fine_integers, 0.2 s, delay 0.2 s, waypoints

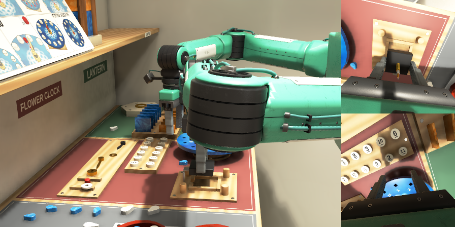R 572 -137 70, 0 1 -100, -26 -97 -1, 60. L 467 114 63, 1 0 -100, -1 100 0, 55. Base. Camera 381 1021 435, 17 -95 -26, -99 -16 -3
57168,-13736,6991,-31074,4136,58,6032,46736,11389,6316,-148,31327,-14,5485,0,0,0

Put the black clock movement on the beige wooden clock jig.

57199,-13720,6956,-31075,4135,62,6032,46008,11182,4009,-152,31398,-42,4503,5,-3,-2
